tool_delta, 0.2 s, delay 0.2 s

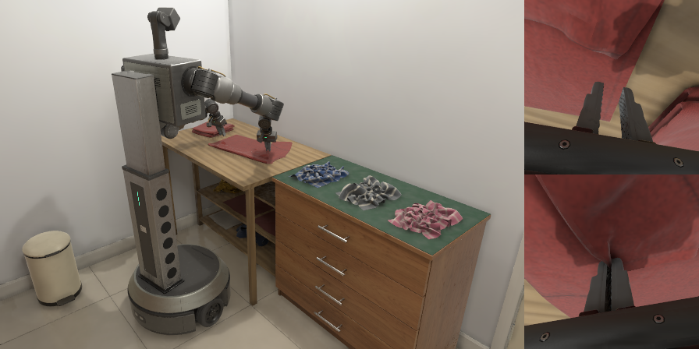R 22 866 2270, 8 94 33, -97 0 24, 3. L -265 832 2466, 24 93 29, -77 0 64, 20. Base. Camera 1670, -1 41 91, 100 2 0

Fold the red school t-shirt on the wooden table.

R500500500499500500523 L500500500 B500500500
